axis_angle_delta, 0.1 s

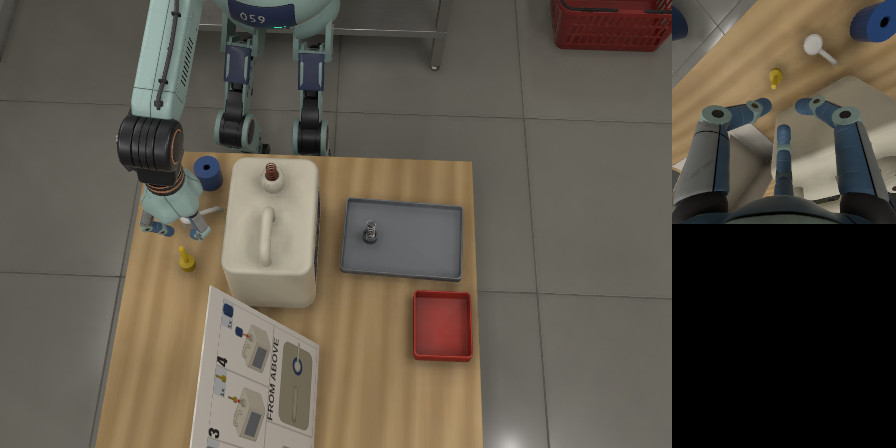R 641 -17 150, 0 0 -100, -50 86 0, 32, tips 0 -25 146, 20 12 146, -21 12 146. Camera 1185 313 1310, -44 -6 -89, -12 99 -1

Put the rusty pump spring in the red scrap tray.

position: -1.7 2.7 3.9; rotation: 0.01 0.14 0.99 3.3; gripper: 2.8; thumb: 0.0 0.2 -0.1; index: -0.3 -0.2 -0.1; middle: 0.4 -0.2 -0.1
